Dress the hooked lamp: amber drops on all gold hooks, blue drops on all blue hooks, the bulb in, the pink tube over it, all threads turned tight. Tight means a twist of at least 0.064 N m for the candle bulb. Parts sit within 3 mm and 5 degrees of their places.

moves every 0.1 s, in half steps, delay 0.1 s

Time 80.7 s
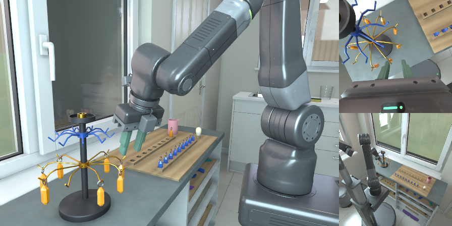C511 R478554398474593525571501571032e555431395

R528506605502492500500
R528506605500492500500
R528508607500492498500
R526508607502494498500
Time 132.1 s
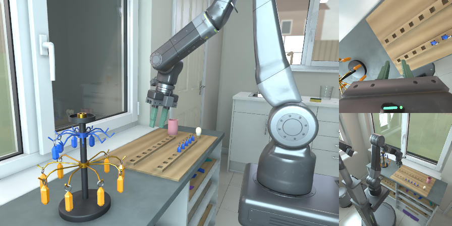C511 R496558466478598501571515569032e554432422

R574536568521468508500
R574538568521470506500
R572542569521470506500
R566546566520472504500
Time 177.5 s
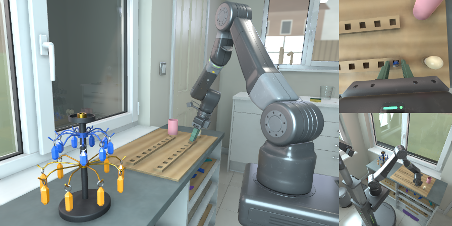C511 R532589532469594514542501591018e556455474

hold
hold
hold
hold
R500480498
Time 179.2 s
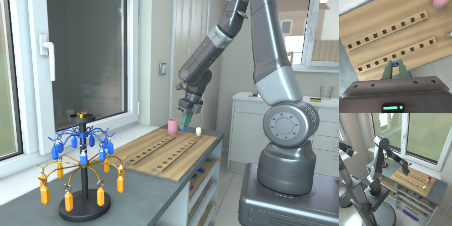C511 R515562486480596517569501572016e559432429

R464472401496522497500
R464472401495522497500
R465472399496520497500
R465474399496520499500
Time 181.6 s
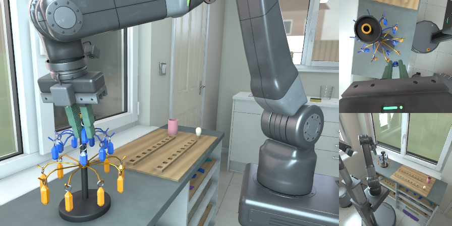C511 R452538367510595528598497478016e528448376

R414538514509522504500
R446536526507514504500
R478530526504508503500
R497514518502502502500
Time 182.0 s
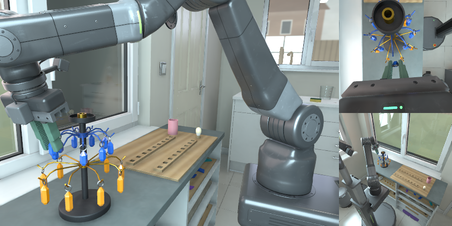C511 R439547371512594532594500466016e516458374

hold
hold
R504498501
R504500503
R506508509
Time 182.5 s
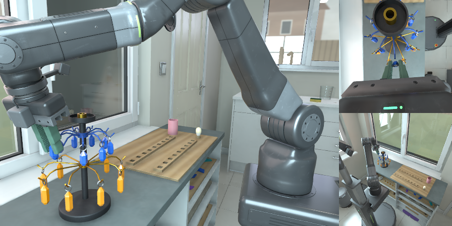C511 R439547371511594532594500467016e516458374

R507516516
R509518518
R507516518
R509514518
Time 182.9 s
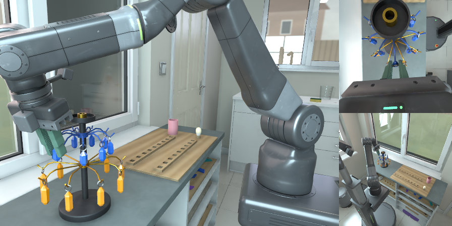C511 R440550374511594532594500467016e516458375

R507512516500500500516
R506514513
R505510507
R504508503
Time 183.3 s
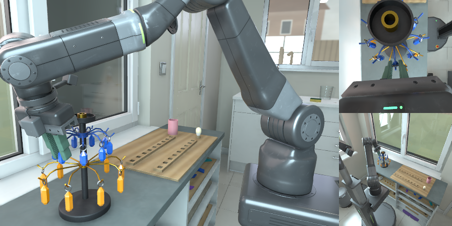C511 R441553377512594532594500467026e515458376

hold
hold
hold
hold
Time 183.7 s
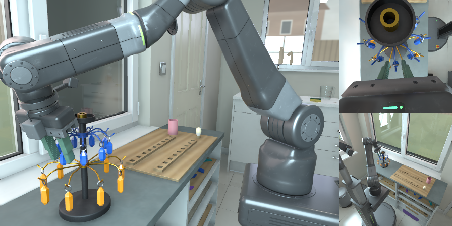C511 R441554377512594532594500467032e515458376

hold
hold
R504498503
R505498505
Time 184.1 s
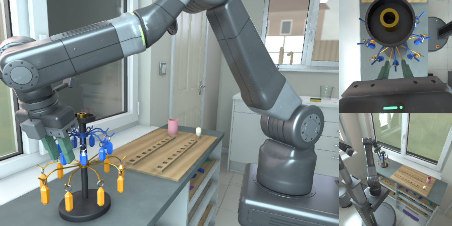C511 R441554377512594532594500467032e515458376

hold
hold
R504498501
hold
R502494500500500500518
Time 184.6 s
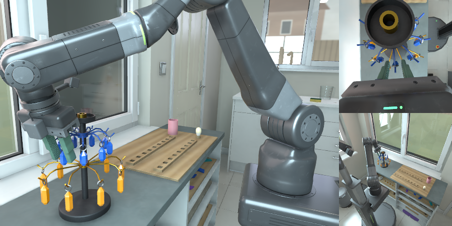C511 R441554378512594532594500467032e516458377

R498478491
R496456479
R494428470
R495410475500498502500
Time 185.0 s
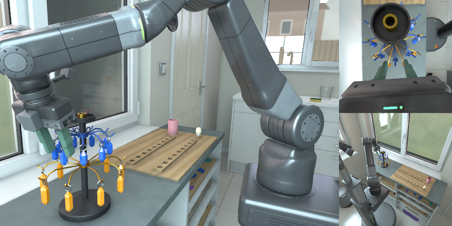C511 R440545373512594532594500467050e517457375

R511406508498494502500
R528414546496490501500
R542430576494488501500
R548448587494486501500
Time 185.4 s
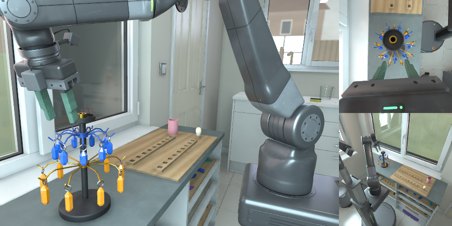C511 R446526383508595530597500475050e527447382

R553468592494486501500
R555484594496488501500
R556498597496488499500
R556508597495486497500
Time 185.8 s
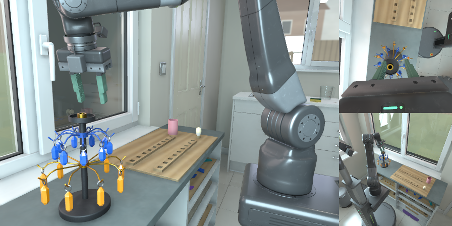C511 R456523401505596527599499483050e540437394

R557514595495486497500
R557518595496488499500
R557520595496488499500
R557522595494488499500
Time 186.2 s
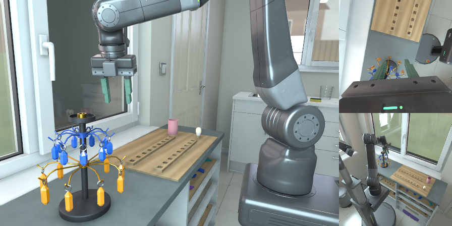C511 R469528425504597523600497494050e549433403

R557522595495488497500
R557522595496488497500
R555524592496488499500
R555526592496488499500
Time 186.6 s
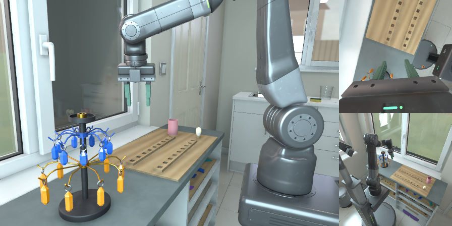C511 R481534445503598519600496504050e555431409

R555526594496488499500
R555526594496488497500
R555526592496488497500
R555526592496488499500
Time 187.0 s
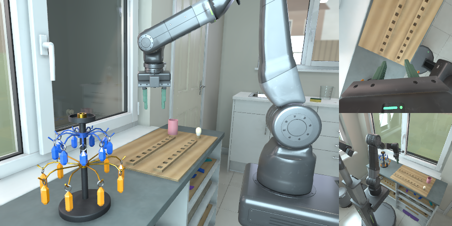C511 R491539463503599516599495512050e557431416

R553526592496488499500
R555528592496488499500
R555528592496488499500
R553528592496488499500
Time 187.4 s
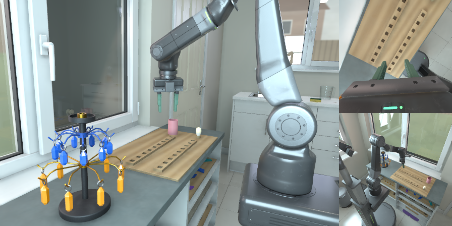C511 R503545483501599512598496521050e556432425

R554528590496488497500
R554530590496488497500
R553530592496488499500
R553528592496488499500
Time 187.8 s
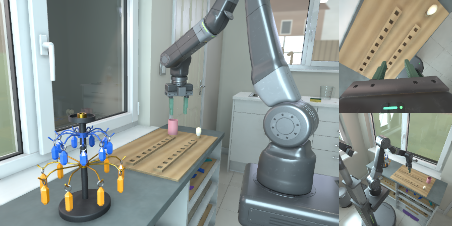C511 R514552504501600508595496530050e553436438

R555528590496488499500
R555530590496488499500
R554530590496488501500
R552530590496488501500
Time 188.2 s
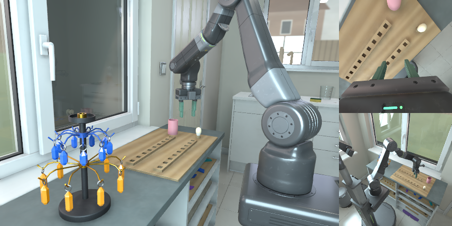C511 R526559524500600504592498539050e553443454

R554532590498488500500
R554534588498488500500
R552534586498490500500
R548538579496490499500
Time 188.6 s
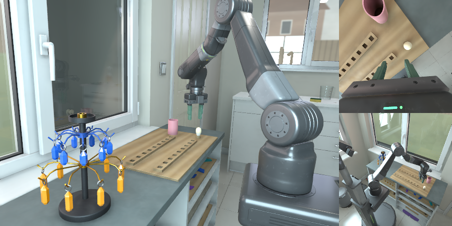C511 R537566544500600501588499547050e554452470

R535540558498492500500
R520536533500496500500
R508520510
hold
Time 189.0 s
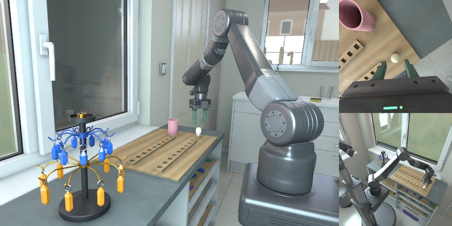C511 R542574553500600500586500550050e555460479

hold
R500498498
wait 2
R501498496
R499498496
R499498496
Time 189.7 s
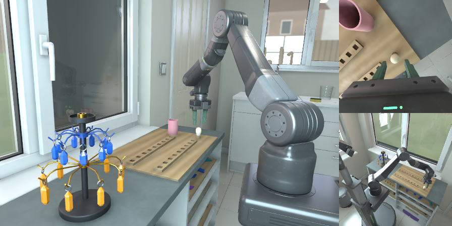C511 R542574553500600500586500550050e555460479

hold
hold
R501522496
R501544496
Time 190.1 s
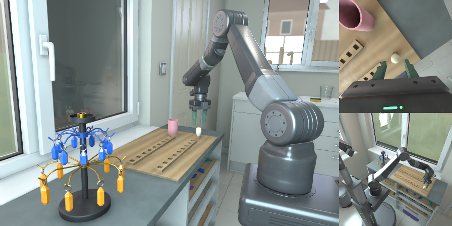C511 R542576552500600500586500550050e555460479

R501550496
R501540496500500502476
R501524496
R502508498
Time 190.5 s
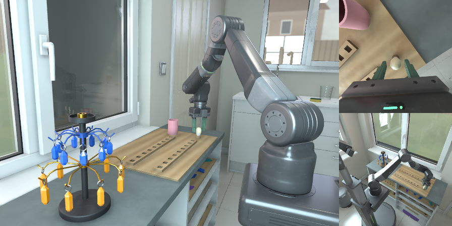C511 R542585552500600500586501550050e553465483

hold
hold
R500498498
hold
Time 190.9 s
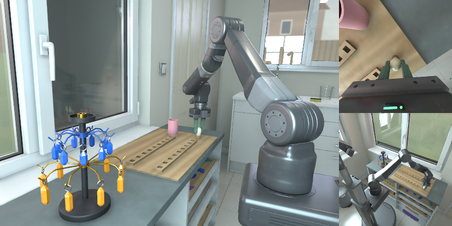C511 R542585552499600500586501550029e553465483

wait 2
R500480498
R499460496500498500500
R491438482500492500500
R481426464500486500500
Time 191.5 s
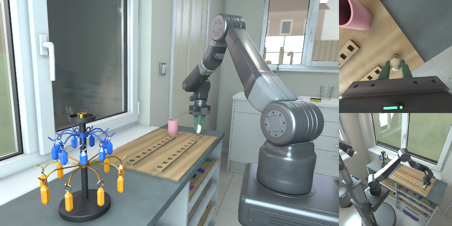C511 R541578551500600499585501552029e554461479

R467430440502478500500
R456444422500470500500
R450454413500466500500
R450460411500464500500
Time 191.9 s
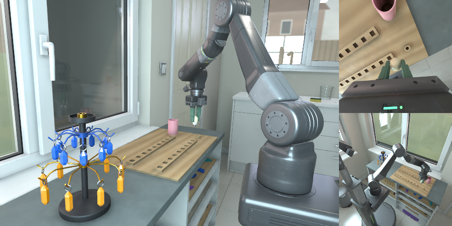C511 R532565536500600500573500569029e553449465

R450462411500464500500
R448462412498464500500
R448462412498464500500
R448462410500464500500
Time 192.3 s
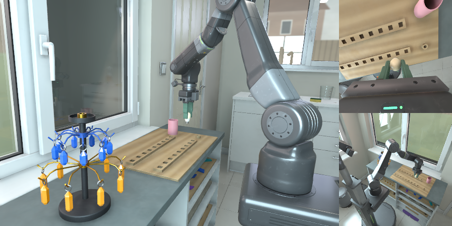C511 R521557517500600500551500586029e552441450

R451464409500464500500
R450464411500464500500
R448464412500464500500
R448464410500464502500
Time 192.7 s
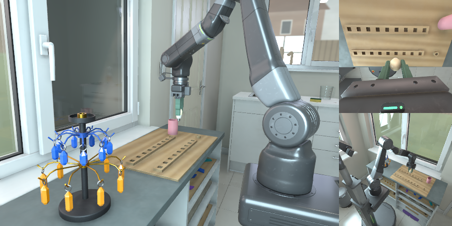C511 R510549498500600501526499597029e553436436

R449466408498466502500
R448468410498466500500
R448468412500464500500
R448466410500464500500
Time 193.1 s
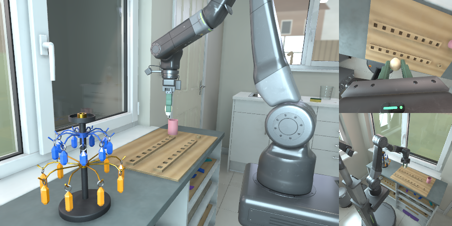C511 R498542478500600501500499600029e555433425

R448466410498464500500
R448468410498464500500
R448468412500464502500
R448468412500464502500
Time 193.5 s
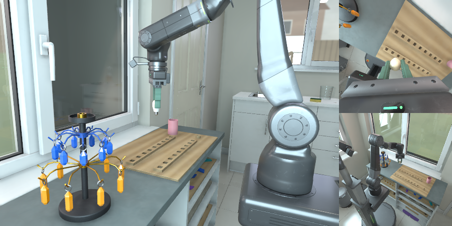C511 R487535459500600501472499596029e556431417

R450468413498464500500
R448468412498464500500
R448468410498464502500
R448468410500464502500
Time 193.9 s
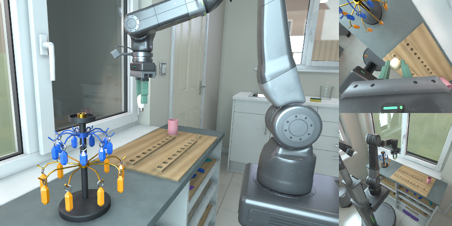C511 R474528437500600500444500583029e554431411

R448468412500464500500
R448470412498464500500
R448472412498464500500
R450472411500464502500
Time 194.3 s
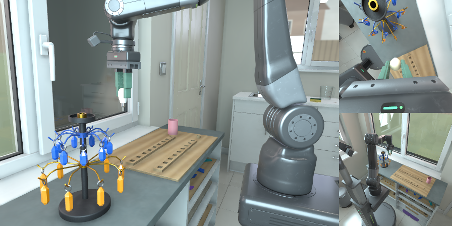C511 R463522420501600500426500567029e550433406

R450474411500464502500
R448476410500464500500
R448482412498464500500
R453492419498466502500
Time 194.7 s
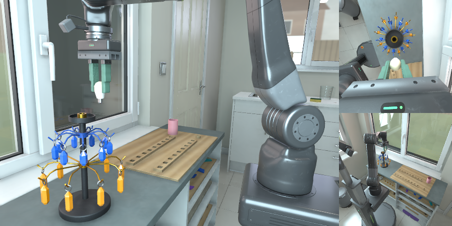C511 R452517401500600500411500545029e542436399

R470508445500476502500
R485522471500488500500
R496516491
R500506498498498502500
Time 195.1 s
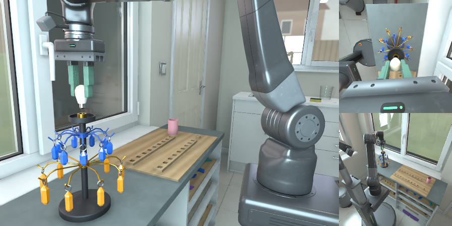C511 R447520392501600501406500534029e537439396

hold
hold
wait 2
R503498505
R505498505
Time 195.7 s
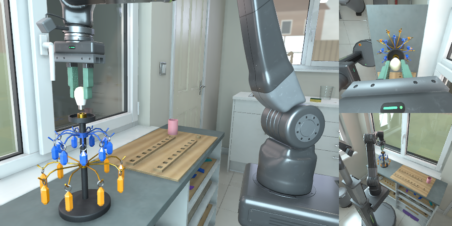C511 R447521392500600500406500533029e537439396

hold
hold
hold
R504500503
R504504503
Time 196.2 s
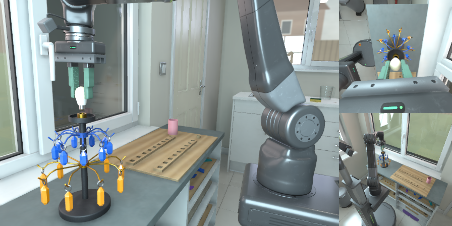C511 R447521393500600500406500533029e537438396

R504508503
R504510501
R504510501
R502508500
